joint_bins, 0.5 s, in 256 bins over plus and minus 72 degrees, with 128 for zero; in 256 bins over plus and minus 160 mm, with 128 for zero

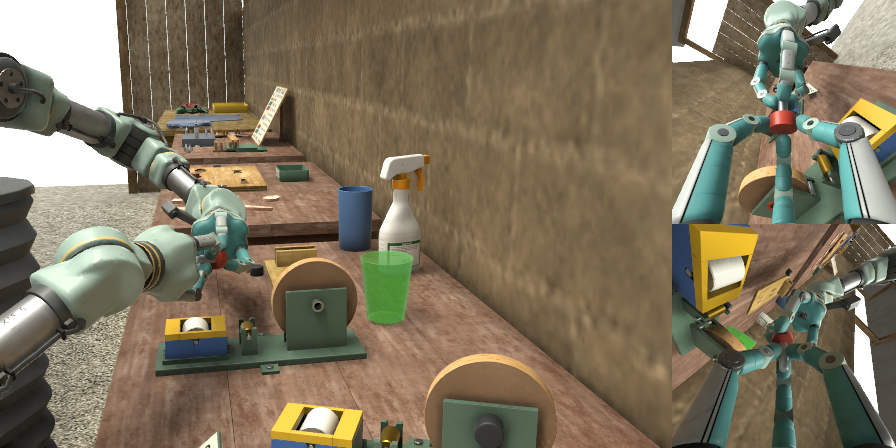R joints 41 13 -61 106 -116 44 129, 396 204 158, 0 98 -21, -19 21 96, 6, tips 0 -12 146, 9 6 146, -10 5 146. L joints -3 74 -27 111 -18 44 111, 400 252 144, 43 -90 -7, -81 -35 -47, 21, tips 0 22 146, 19 -14 146, -9 -6 142. Torso joints 429. Base. Camera 826 -623 420, -27 94 -23, 96 28 0

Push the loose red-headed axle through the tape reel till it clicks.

128 128 128 128 128 128 128 4 128 109 140 151 142 147 105 142 147 128 128 128 128 128 128 128 11 128 128 128 129 129 129 128 128 130 128 128 128 128
